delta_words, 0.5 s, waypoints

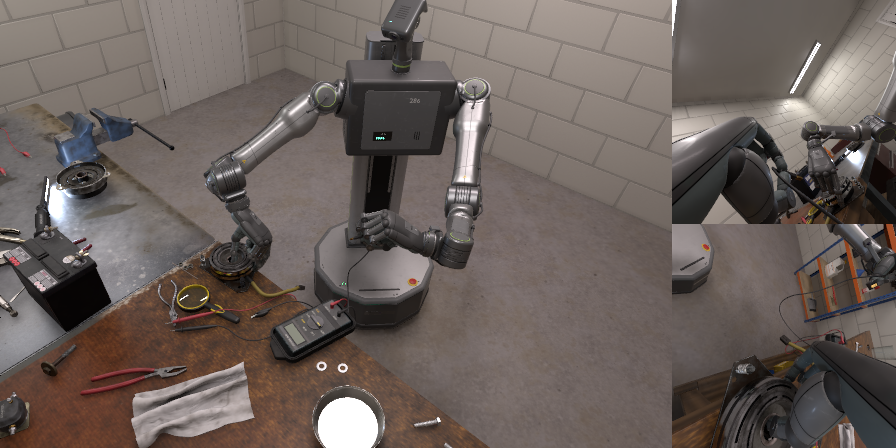R -216 932 876, -33 87 -36, 94 28 -19, 28, tips 18 24 148, 19 86 149, 8 53 74, -12 51 66, -26 50 61. L 84 792 842, -88 48 4, 47 87 -16, 0, tips 21 -44 128, 22 -63 130, 8 -54 74, -12 -51 67, -26 -50 60. Camera 1843, 3 66 75, 100 -4 0

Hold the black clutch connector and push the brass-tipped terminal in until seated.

R up 2 away 1 cw 1 tipleft 1 close 13t500500500i500501500m500500500r500500500l501500500 L right 0 open 1t502489495i502510495m500501501r500500500l501501501
